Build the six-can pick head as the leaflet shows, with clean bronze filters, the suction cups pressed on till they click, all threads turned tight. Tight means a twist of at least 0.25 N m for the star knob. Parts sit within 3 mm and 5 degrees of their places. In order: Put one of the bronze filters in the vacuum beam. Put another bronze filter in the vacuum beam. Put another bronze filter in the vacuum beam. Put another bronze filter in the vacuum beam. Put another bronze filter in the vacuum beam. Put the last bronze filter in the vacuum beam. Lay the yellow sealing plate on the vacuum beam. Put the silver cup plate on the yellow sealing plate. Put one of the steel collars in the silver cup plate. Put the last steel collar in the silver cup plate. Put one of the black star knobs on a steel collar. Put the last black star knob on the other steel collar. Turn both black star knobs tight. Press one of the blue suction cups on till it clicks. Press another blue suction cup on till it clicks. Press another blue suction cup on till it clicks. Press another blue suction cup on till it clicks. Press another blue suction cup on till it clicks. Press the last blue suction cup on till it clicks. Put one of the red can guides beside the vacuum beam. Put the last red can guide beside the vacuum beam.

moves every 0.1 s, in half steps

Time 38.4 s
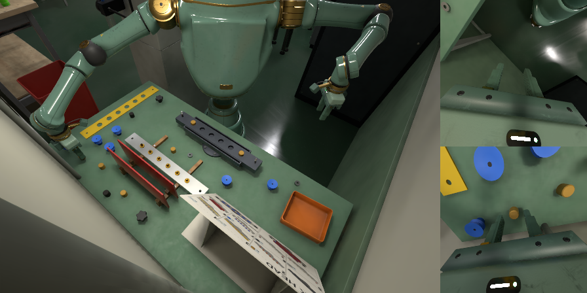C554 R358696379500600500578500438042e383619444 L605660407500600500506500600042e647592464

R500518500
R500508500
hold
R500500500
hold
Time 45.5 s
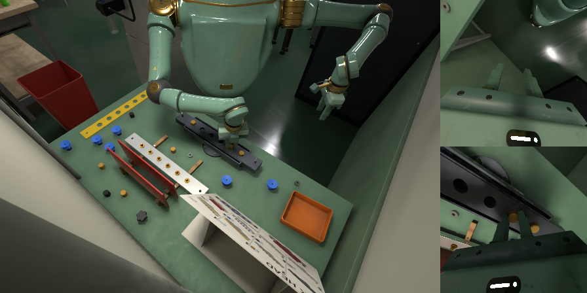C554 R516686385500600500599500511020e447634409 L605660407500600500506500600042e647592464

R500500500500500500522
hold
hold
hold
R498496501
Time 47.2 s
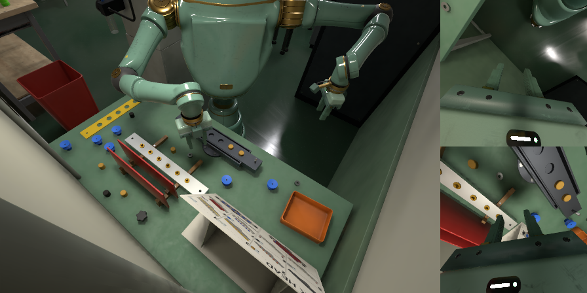C554 R481663369507600495593495537042e418624411 L605660407500600500506500600042e647592464

R398498453495478499500e450508530
R401498454495478499500e458506527
R398500453494478497500e462506527
R398498453494480497500e468502524
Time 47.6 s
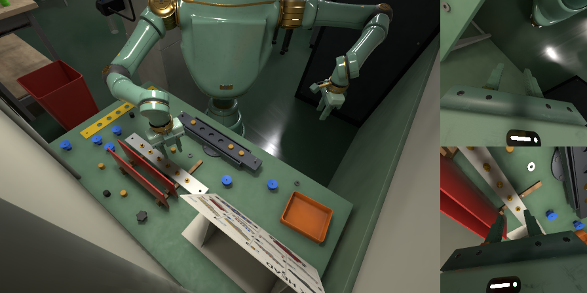C554 R460662359511599492585495552042e409625417 L605660407500600500506500600042e647592464

R399500455494480497500e474502520
R401500454492478498500
R401500454492478498500
R398498453492478498500
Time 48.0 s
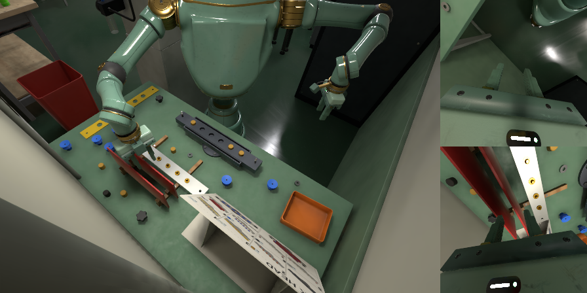C554 R441663350514598490577495563042e404625420 L605660407500600500506500600042e647592464

R401498454490478499500
R401502454490480499500
R414516460493482500500
R435530469494486501500
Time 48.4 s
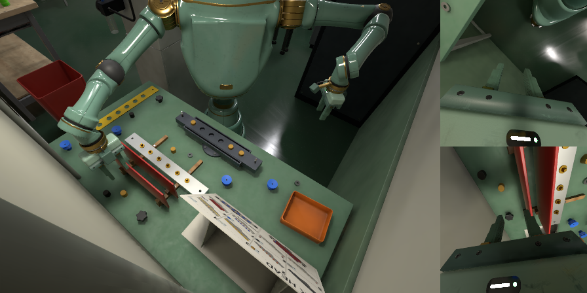C554 R418664340519597487566498575042e405622418 L605660407500600500506500600042e647592464

R460550480496492500500
R479568489497496502500
R495584496
R500590500
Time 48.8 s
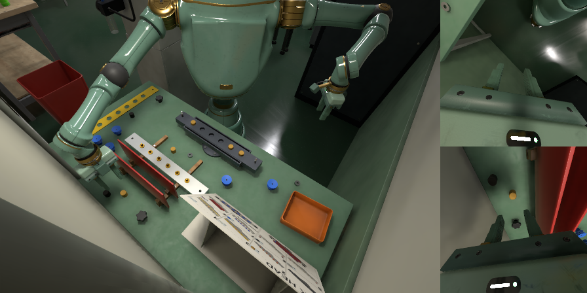C554 R412678337519597486562499578042e409624417 L605660407500600500506500600042e647592464

R503576501
R502554499
R503528498
hold
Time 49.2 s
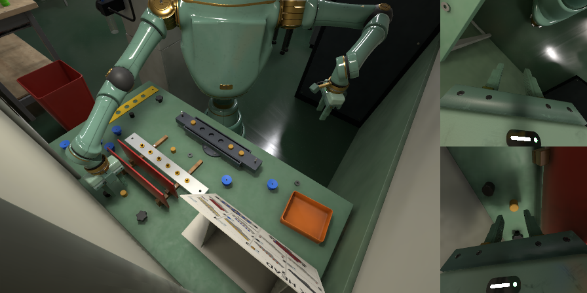C554 R412690337519597486562499578042e412627416 L605660407500600500506500600042e647592464

hold
hold
R501508502
R501520502
